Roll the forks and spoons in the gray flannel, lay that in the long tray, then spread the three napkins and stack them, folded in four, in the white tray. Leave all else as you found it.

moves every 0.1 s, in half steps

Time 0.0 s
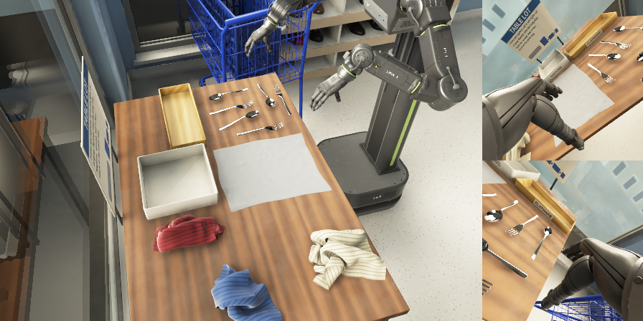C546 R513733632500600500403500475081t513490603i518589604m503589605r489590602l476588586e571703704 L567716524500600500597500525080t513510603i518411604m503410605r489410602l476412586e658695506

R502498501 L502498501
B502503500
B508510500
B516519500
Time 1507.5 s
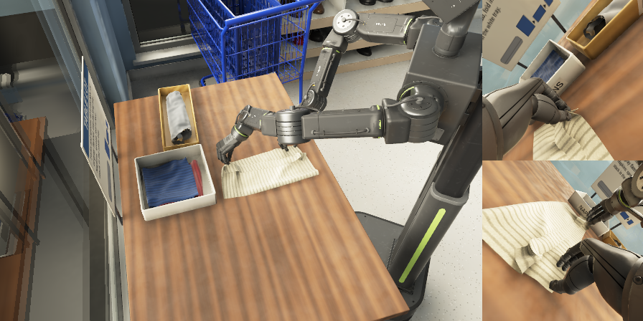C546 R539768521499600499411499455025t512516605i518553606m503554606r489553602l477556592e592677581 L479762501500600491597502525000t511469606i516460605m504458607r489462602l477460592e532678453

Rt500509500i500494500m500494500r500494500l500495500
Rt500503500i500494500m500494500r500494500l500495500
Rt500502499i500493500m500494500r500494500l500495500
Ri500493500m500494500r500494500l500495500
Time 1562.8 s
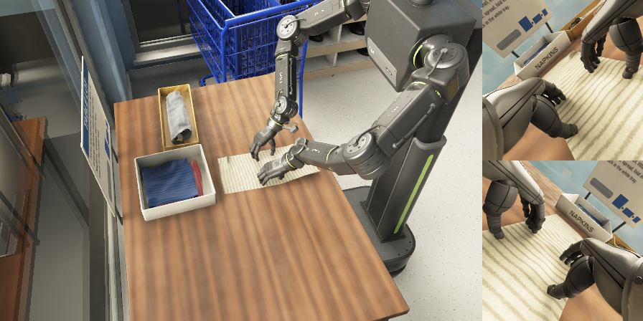C546 R515768510503599485409497459050t513508604i518571605m503571605r489571602l477573592e543686590 L520768483497599514600503501049t512492604i518430605m503430605r489429602l477428592e575680425

hold
Ri500495500m500495500r500495500l500497499 Li500505500m500505500r500505500l499503499
Ri500495500m500495500r500495500l500497499 Li500505500m500505500r500505500l499503499
Rt500505500i500495500m500495500r500495500l499496500 Lt500495500i500505500m500505500r500505500l500504500
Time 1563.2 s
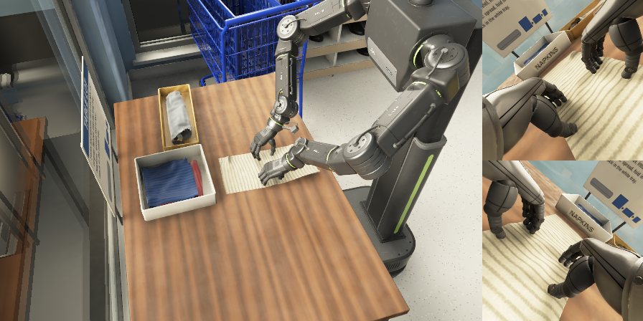C546 R515768510503599485409497459042t512509604i518564606m503565605r489564602l477568591e543686590 L521768483497599514600503501041t512490604i518437605m503435605r489436603l477432591e575680425

Rt500501500i500495500m500495500r500495500l499495500 Li500505500m500505500r500506500l500506500
Ri500494500m500495500r500495500l500494500 Lt500495500i500505500m500505500r500506500l500506500
Ri500494500m500495500r500495500l500495500 Lt500495500i500505500m500505500r500506500l500505500
Rt500501500i500494500m500495500r500495500l500495500 Lt500495500i500506500m500505500r500506500l500505500
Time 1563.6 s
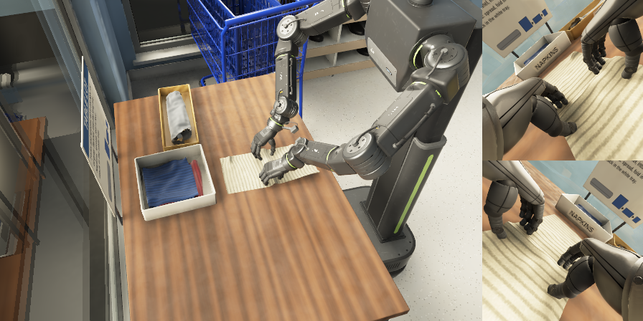C546 R515768510503599485409496459037t512509604i518558606m503560605r489559602l477562592e543686590 L521768483497599514600503501035t512488604i518442605m503440605r489443603l477439592e575680425

Ri500494500m500495500r500495500l500495500 Lt500494500i500506500m500505500r500506500l500505500
Ri500494500m500495500r500495500l500495500 Li500506500m500505500r500506500l500505500
Ri500494500m500495500r500495500l500495500 Lt500494500i500506500m500505500r500506500l500505500
Ri500494499m500495500r500495500l500495500 Lt500494500i500506500m500505500r500506500l500505500
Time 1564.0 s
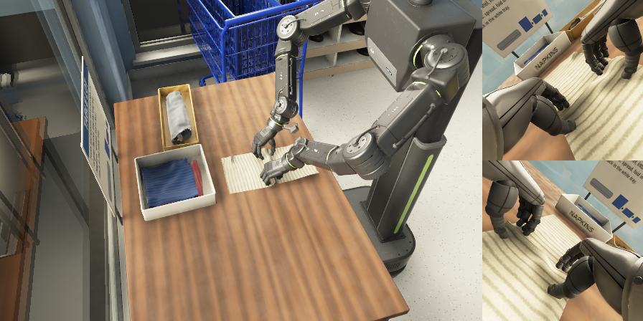C546 R515768510503599485409496458030t512509604i518550606m504554605r489552602l477555592e543686590 L520768483496599514600504501024t513485604i518450606m503446605r489451603l477446592e575680425

Ri500494499m500495500r500495500l500495500 Lt500494500i500506500m500505500r500506500l500505500
Ri500494500m500495500r500494500l500495500 Lt500493500i500506500m500505500r500506499l500505500
Rm500495500r500494500l500495500 Lt500493500i500506499m500505500r500506499l500505500
Ri500495499m500495500r500494500l500495500 Lt500493500i500507498m500505500r500506500l500505500
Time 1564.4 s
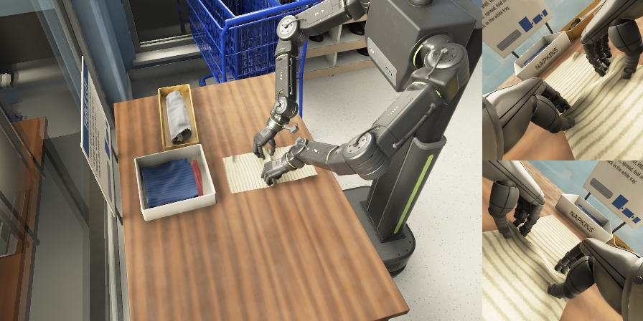C546 R515768510503599485409496458025t512509604i518544606m504548605r489545602l477549592e543686590 L520768483496599514600504501013t513480605i518457606m504452605r489458602l477452592e575680425

Ri500494498m500496500r500494500l500495500 Lt500492500m500505500l500505500
Rm500496500r500494500l500495500 L502504499t500492500m500505500l500505500
R501504502m500496500l500495500 Lt500496499i499503499m500505500l500505500
Rm500496500l500495500 Lm500505500l500505500
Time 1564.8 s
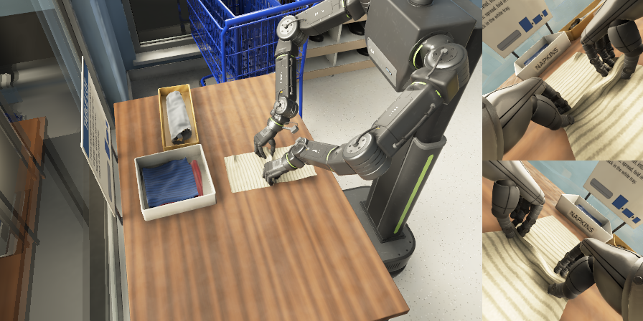C546 R515768510503599485409496458019t512509604i518539604m504542605r489539602l477543592e543686590 L520768483496599514600504501006t513477605i518460605m504456605r489461603l477458592e576680425

R501502502m500496500l500496500 L501504498m500505500
Rm500496500 L502502499t500488497m500501499
Rt501517499i499499500m500499500 Lt501477493i499507497m500503498
R503502503t502528495i499493497m500497498 Lt503468487i499512494m500505496
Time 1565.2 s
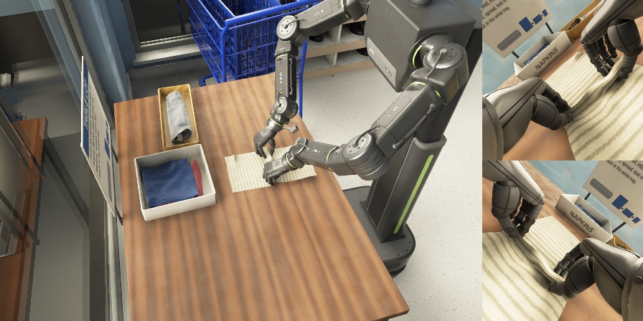C546 R515768510503599485409496459010t513516604i518538604m504539605r489538602l477540592e543686590 L520768483496599514600504501000t514472604i517460605m503458605r489461603l477460592e576680425

Rt503537489i498487493m500494496 Lt503470486i498514493m500506496
Rt502530489i498486492m501491496 Lt503471486m501507496
Lt503471486i499516492
hold
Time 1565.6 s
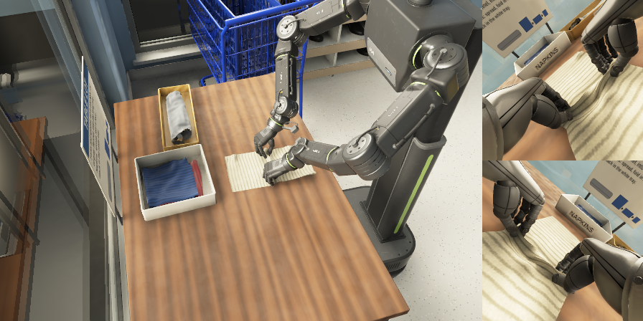C546 R515768510502599485409496459000t514526603i517538604m503537604r489538602l477540592e543686590 L520768483496599514600504501000t514471604i518459605m505458605r489461603l477460592e576680425

Rt502526489i498485492 Lm500508496
hold
R501502502t502524491i498486493 Lt502473488i498515493m500507497
R501500502t501523491i498487493m502494497 L502498501t502474489i498514494m500507497
R501496502t501522492 L502494501t502475490
R501490502i498488494m502495497 L502490501
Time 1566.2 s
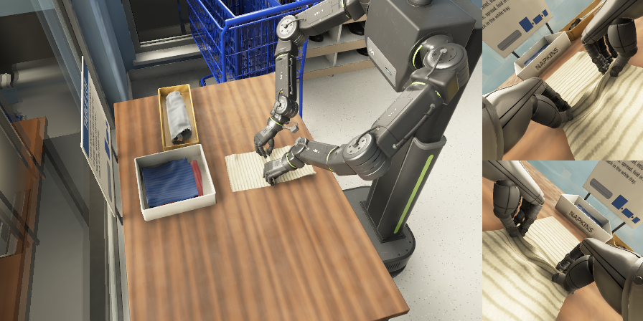C546 R515768510503599485409496459000t514526604i518538604m503537605r489538602l477540592e543686591 L521768483496599514600504501000t514471605i518459605m504458605r489461603l477460592e576680425

R501484502t501521492 L502484501m500508497
R502478501i498488494 L502478501
R502476501 L502476499t501475490
R502474501t500520493 L502474499e493480494
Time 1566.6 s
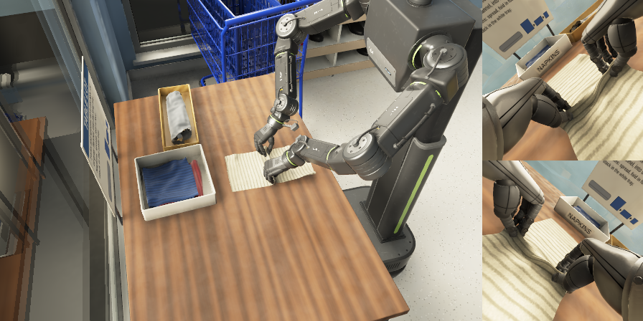C546 R515765510502599485409496459000t515527604i518539604m506538605r489539603l477540592e543685592 L521765483496599514600504501000t514471605i519459605m502459606r489461603l477460592e576678424

R502474501 L502474501
R502474501 L502474501m502508496
R502474501e489482501 L502474501
R502474501 L502474501
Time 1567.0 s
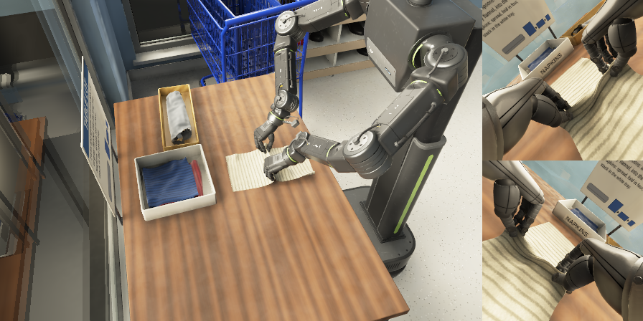C546 R515760510502599485409496459000t515527604i517539605m506538605r489539603l477540592e542682593 L521761483496599514600504501000t515471605i519459605m504459606r489461603l477460592e575675422

R502474501 L502474501
R502474501 L502474501
R502474501 L502474501
R502474501 L502474501
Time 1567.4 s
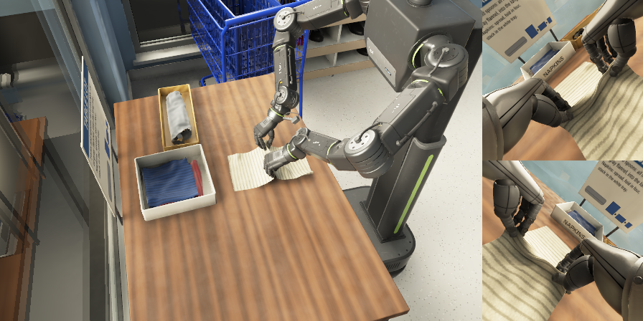C546 R515756510502599485409496459000t515527604i517539605m506538605r489539603l477540592e540680594 L521756483496599514600504501000t515471605i519459605m505459606r489461603l477460592e575673421

R502476501 L502474501
R502476501 L502476501
R502480501 L502480501
R502484501 L502486501
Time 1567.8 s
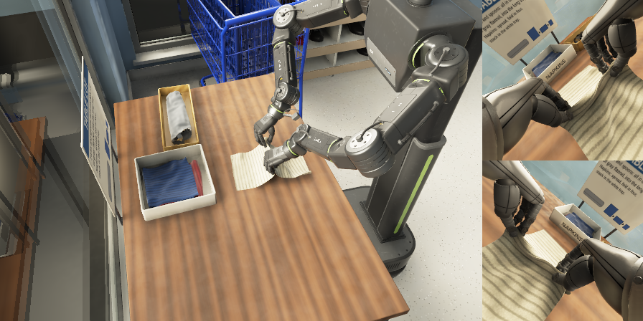C546 R515752510502599485409496459000t515527604i517539605m506538605r489539603l477540592e540678595 L521752483496599514600504501000t515471605i519459605m505459606r489461603l477460592e575670420

L502490501
hold
hold
R502498501
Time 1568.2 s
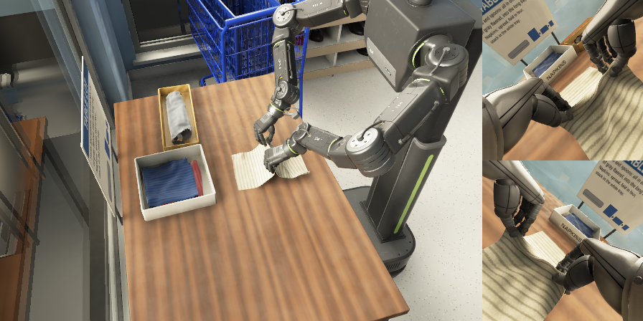C546 R515751510503599485409496459000t515527604i517539605m506538605r489539603l477540592e540677595 L521751483496599514600504501000t515471605i519459605m505459606r489461603l477460592e575670420

hold
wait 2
R500494500 L500494500e496492501
R500490500499500502500 L500490500499500502500e496490501
R496480499499500504500 L498480499499500504500e497486497
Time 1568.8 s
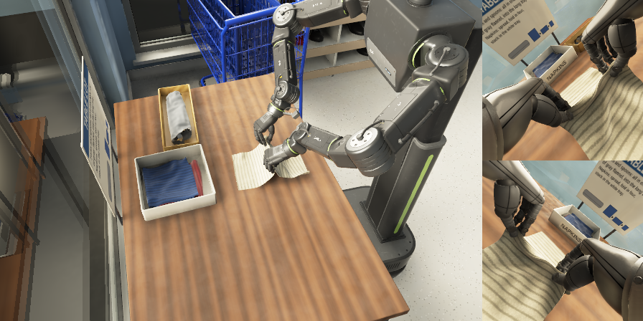C546 R515751510502599485409496459000t515527604i517539605m506538605r489539603l477540592e540677595 L520751483496599514600504501000t515471605i519459605m505459606r489461603l477460592e575669420

R496472501498498506500 L496474499500500506500e500486494
R492464500498498508500 L494464498500500508500
R492458500496498507500 L492458498500498508500
R490456499495498509500 L490454497499498510500
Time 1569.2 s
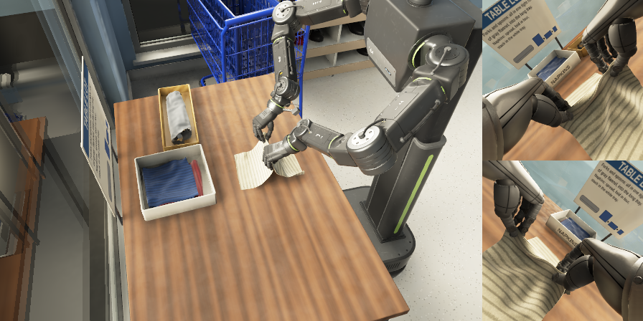C546 R513746510499599484410492458000t515527604i517539605m506538605r489539603l477540592e539675597 L519746483492599514600508501000t515471605i519459605m505459606r489461603l477460592e575666418

R490454499495498509500e495478511 L492454498500500508500
R490454499495498509500e493476508 L490454497499500510500
R490452499495498509500 L490454497499500510500
R490454499496498507500 L490454497501500511500
